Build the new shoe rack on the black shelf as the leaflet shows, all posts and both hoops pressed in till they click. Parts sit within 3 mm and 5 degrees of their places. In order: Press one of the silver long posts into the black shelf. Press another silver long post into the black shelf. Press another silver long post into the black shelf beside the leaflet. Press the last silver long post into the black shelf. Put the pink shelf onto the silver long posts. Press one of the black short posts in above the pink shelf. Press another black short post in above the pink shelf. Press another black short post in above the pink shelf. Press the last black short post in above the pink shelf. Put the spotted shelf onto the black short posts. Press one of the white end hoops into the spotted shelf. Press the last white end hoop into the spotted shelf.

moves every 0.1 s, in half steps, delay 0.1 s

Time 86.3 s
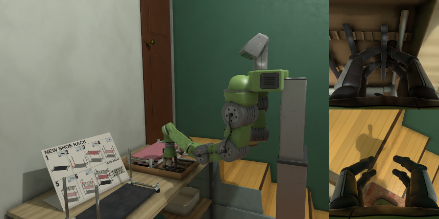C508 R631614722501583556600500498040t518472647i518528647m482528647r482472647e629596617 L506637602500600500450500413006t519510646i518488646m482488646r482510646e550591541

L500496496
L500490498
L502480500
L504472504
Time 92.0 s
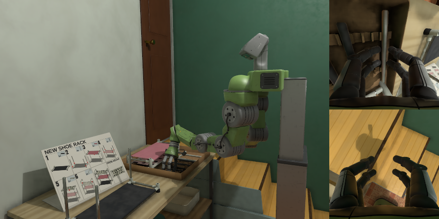C508 R632614722501583556600500498040t518472647i518528647m482528647r482472647e629598618 L502636595475586457457450425015t519516646i518485646m482484646r482515647e553581553

hold
hold
L500504496498500500500
L502500498494500500500
L502500496494500502500r500502501
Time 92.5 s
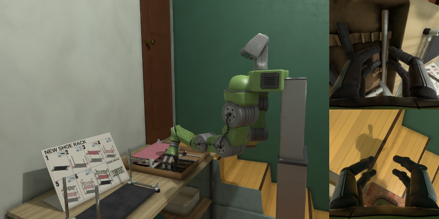C508 R631614722501583556600500498040t518472647i518528647m482528647r482472647e629598618 L502636595474586455457448426015t519516646i518485646m482484646r482515646e553581554

L500502496496500502500
L500504494
L500504494
hold
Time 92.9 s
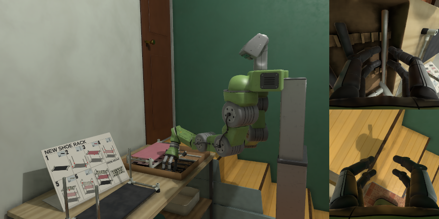C508 R631614722501583556600500498040t518472647i518528647m482528647r482472647e629598618 L502636595473584453458446427015t519516646i518485646m482485646r482515647e553581555

L498504494
hold
Li500499501
Lm500499501
L500506492
Lt500498500i500502500m500502500r500498500
Lt500496500i500505500m500505500r500495500
Lt500496500
